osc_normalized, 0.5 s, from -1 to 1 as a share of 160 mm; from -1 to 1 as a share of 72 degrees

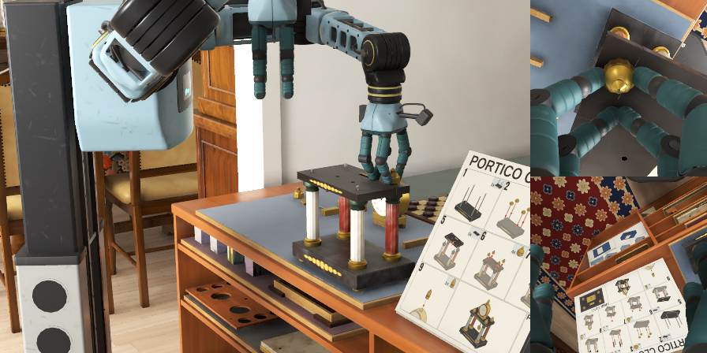R 268 -232 424, 0 0 -100, 0 100 0, 112, tips 19 -66 131, 19 66 131, -19 66 131, -19 -66 131. L 461 83 206, 0 0 -100, -60 -80 0, 17, tips 20 17 130, 19 -17 130, -19 -5 130, -19 5 130. Base. Camera 276 -1463 603, -2 97 -25, 100 1 -2

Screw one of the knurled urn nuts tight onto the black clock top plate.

[0.000, 0.002, 0.001, 0.000, 0.000, 0.000, -1.00, 0.000, 0.000, 0.000, 0.000, 0.000, 0.000, 0.000, 0.000, 0.000, 0.000, 0.000, 0.000, 0.026, 0.023, 0.002, 0.003, 0.002, -0.242, 0.96, 0.000, 0.000, 0.000, 0.000, 0.000, 0.000, 0.000, 0.000, 0.000, 0.000, 0.000, 0.000, 0.000, 0.000, 0.000]
